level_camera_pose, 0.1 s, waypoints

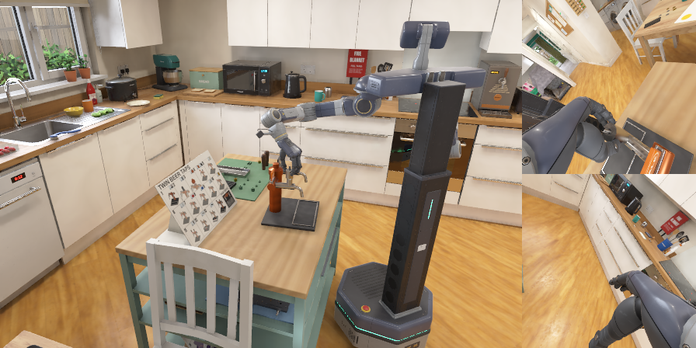R 950 621 1986, 0 100 0, -35 0 94, 96, tips 15 -12 123, 21 106 124, 4 106 125, -13 107 122, -28 104 102. L 119 619 1377, 3 100 1, -73 1 69, 26, tips 16 -26 124, 24 -66 126, 7 -67 125, -10 -43 56, -22 -41 51. Base. Camera 877, 0 42 91, 100 0 0
R738655746500600500465500594096t500500500i500500500m500500500r500500500l500500500 L530655594503600501427501569026t500500500i500500500m500500500r500500500l500500500 B500500500

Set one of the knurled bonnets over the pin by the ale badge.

R737655746500600500465500594096 L530657594503600501427501569011t501479493i499512496m500511496l501501500
